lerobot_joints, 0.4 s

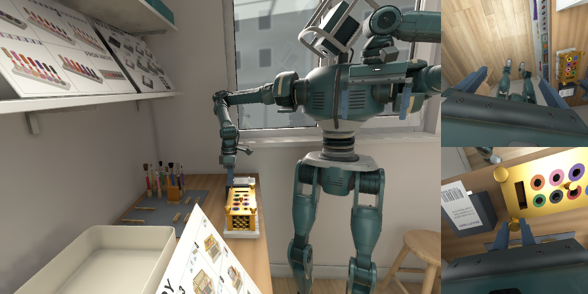R joints 52 87 -81 124 -109 68 105, 303 -375 134, 0 0 -100, 90 44 0, 23. L joints 110 34 -85 105 -70 101 -106, 402 112 432, 0 0 -100, 0 -100 0, 110. Torso joints 488. Base. Camera 1093 108 517, -81 -54 -24, -54 84 -6
{"right_j1.pos": 52.4, "right_j2.pos": 86.8, "right_j3.pos": -81.3, "right_j4.pos": 123.6, "right_j5.pos": -108.8, "right_j6.pos": 67.6, "right_j7.pos": 104.5, "right_grip.pos": 21, "left_j1.pos": 110.0, "left_j2.pos": 34.4, "left_j3.pos": -85.0, "left_j4.pos": 105.2, "left_j5.pos": -69.5, "left_j6.pos": 100.9, "left_j7.pos": -106.4, "left_grip.pos": 100, "t1.pos": 488.0, "forward.pos": 0.0, "left.pos": 0.0, "turn_left.pos": 0.0}

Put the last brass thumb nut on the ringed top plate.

{"right_j1.pos": 50.6, "right_j2.pos": 85.5, "right_j3.pos": -82.5, "right_j4.pos": 122.1, "right_j5.pos": -110.9, "right_j6.pos": 65.4, "right_j7.pos": 105.3, "right_grip.pos": 0, "left_j1.pos": 110.0, "left_j2.pos": 34.4, "left_j3.pos": -85.0, "left_j4.pos": 105.2, "left_j5.pos": -69.5, "left_j6.pos": 101.0, "left_j7.pos": -106.4, "left_grip.pos": 100, "t1.pos": 488.0, "forward.pos": 0.1, "left.pos": -0.2, "turn_left.pos": 0.0}
